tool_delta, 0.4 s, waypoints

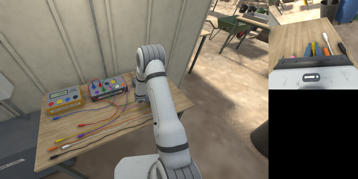R 222 717 570, 83 50 24, 28 0 -96, 12. Base. Camera 732, 0 72 69, 100 0 0

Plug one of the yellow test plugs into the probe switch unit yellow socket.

R627485414502466497488 B500500500
